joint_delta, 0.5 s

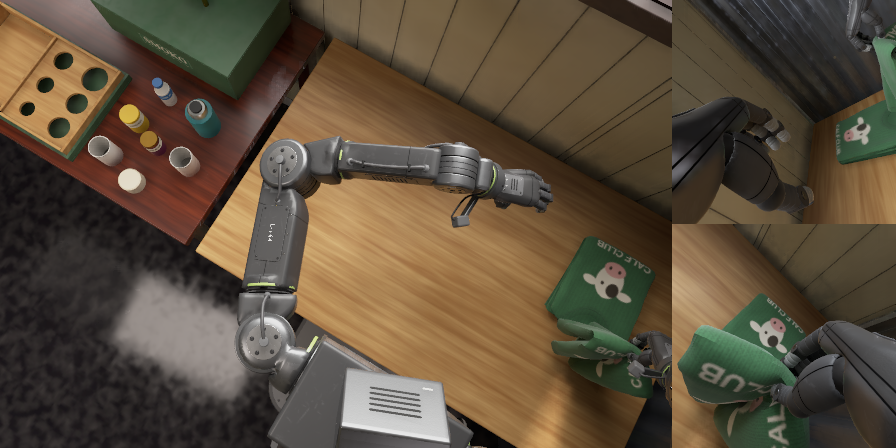R joints 78 93 -67 120 85 -79 28, 406 -401 265, -25 0 -97, 97 0 -25, 1, tips 11 36 102, 17 49 105, 4 49 105, -10 45 103, -23 46 92. L joints 84 29 -69 101 84 -50 5, 523 -62 352, 15 -34 -93, -37 85 -37, 49, tips 13 -9 105, 18 -70 105, 3 -70 105, -11 -71 102, -24 -73 92. Torso joints 742. Base. Camera 173 137 1248, 16 9 -98, 51 -86 0

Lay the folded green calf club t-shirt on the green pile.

R468506473505479545505499t503515493i500490496m500495498r500499500l500500500 L500500500500500500500501t500500500i500500500m500500500r500501500l500500500 B500500500
